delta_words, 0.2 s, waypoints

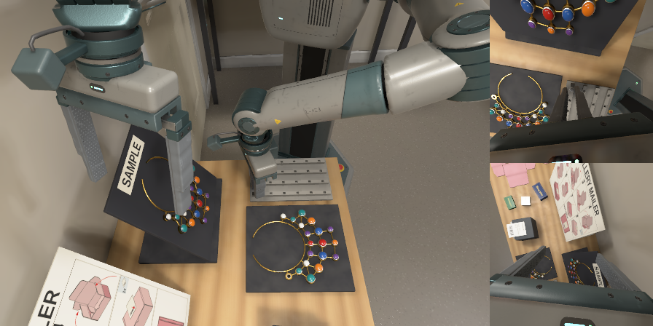R -160 345 237, -10 97 -23, -92 0 40, 128. L -1 665 437, 1 100 0, -31 0 95, 17. Base. Camera 697, -4 79 62, 100 5 0

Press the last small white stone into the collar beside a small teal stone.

R right 0 L right 0 tipaway 0 B500500500
